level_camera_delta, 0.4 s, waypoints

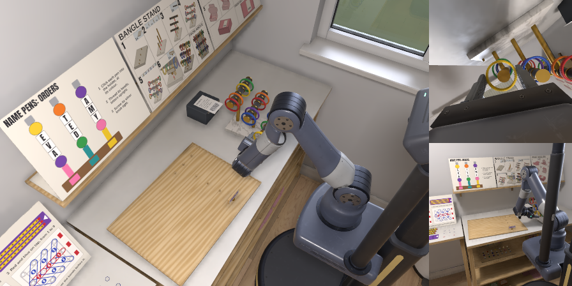R 191 1178 989, 37 36 86, -84 -26 48, 67. Base. Camera 2078, 0 77 64, 100 0 0

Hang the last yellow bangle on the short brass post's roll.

R502500504500500500490 B500500500
